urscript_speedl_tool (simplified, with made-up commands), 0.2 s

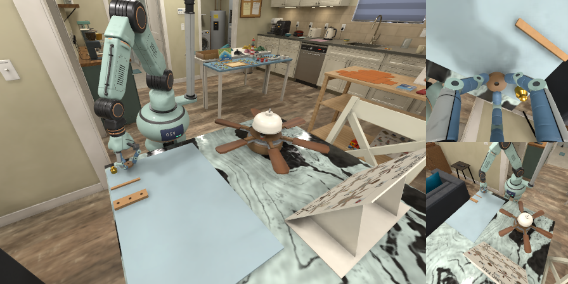R -370 541 625, 0 100 -1, -86 0 -52, 33, tips 0 -25 146, 20 12 146, -21 12 146. Base. Camera 574, 0 57 82, 100 0 0

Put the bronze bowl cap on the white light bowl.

speedl(in_tool([0.103, -0.015, -0.047, 0.00, 0.00, 0.00]), a=5)
rq_move(222)
set_thumb([0.000, 0.000, 0.000])
set_index([0.000, 0.000, 0.000])
set_middle([0.000, 0.000, 0.000])
set_base([0.000, 0.000, 0.00])
